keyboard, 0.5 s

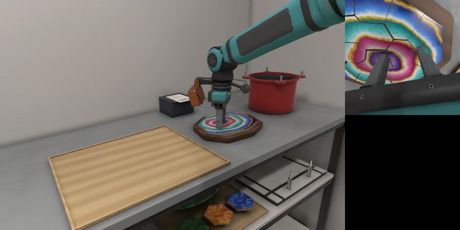R 161 321 813, 0 100 0, -37 0 -93, 53. Camera 359, -1 33 94, 100 4 0

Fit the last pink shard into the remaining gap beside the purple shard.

> d5 r45 s9 z57
